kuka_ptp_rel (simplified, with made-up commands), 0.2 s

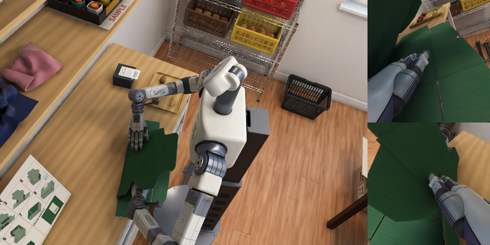R joints 13 39 -29 109 81 -85 -44, 349 -147 892, -31 5 -95, 7 100 3, 30, tips 56 104 74, 27 144 96, 4 153 102, -18 145 97, -40 123 85. L joints 22 59 -70 107 111 -34 -72, 290 130 816, -18 -32 -93, -18 94 -29, 29, tips 56 -104 74, 27 -144 97, 4 -153 102, -18 -145 97, -41 -123 85. Torso joints 796. Base. Camera 275 860 2366, -7 -61 -79, -98 -9 15

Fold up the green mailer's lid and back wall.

R: PTP_REL {A1 -0.99, A2 -2.75, A3 5.75, A4 0.48, A5 0.00, A6 -4.57, A7 -0.10}
R: GRIP(25.3)
R: SET_middle({middle_x 0.2, middle_y -1.0, middle_z -0.1})
L: PTP_REL {A1 0.05, A2 -0.03, A3 -0.04, A4 0.01, A5 -0.09, A6 0.01, A7 0.12}
L: GRIP(28.4)
